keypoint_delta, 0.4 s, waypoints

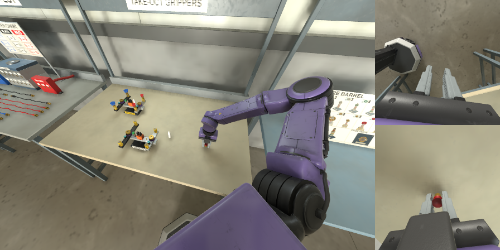R 111 633 409, 0 100 0, -97 0 25, 22. L -522 447 -32, 0 100 0, -72 0 70, 26. Base. Head -30 48. Camera 669, 0 75 66, 100 0 0

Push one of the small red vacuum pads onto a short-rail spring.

R353431535491501502510501497 L500500500 B500500500
